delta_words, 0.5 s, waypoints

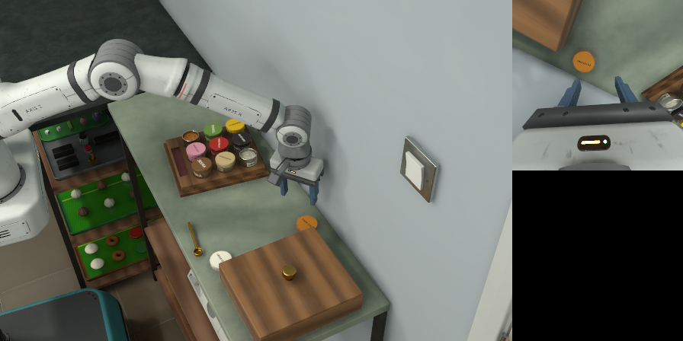R 55 1109 1094, 6 99 9, -89 1 46, 64. Base. Camera 1186, -3 68 73, 100 4 0

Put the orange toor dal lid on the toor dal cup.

R right 19 down 31 near 31 tipaway 1
